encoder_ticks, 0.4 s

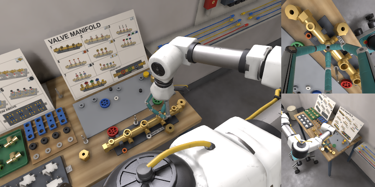R joints 58 85 -79 111 -101 71 89, 359 -401 74, 0 0 -100, -48 88 0, 12, tips 0 -13 199, 10 6 198, -10 6 198. Torso joints 511. Base. Camera 10 -193 769, 55 -20 -81, -38 -92 -3
2705,3013,1144,3313,897,2859,3062,12,0,-13,199,10,6,198,-10,6,198,511,0,0,2048

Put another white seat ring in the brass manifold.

2717,3008,1156,3318,905,2883,3068,26,0,-20,199,17,10,199,-17,10,199,511,0,0,2048
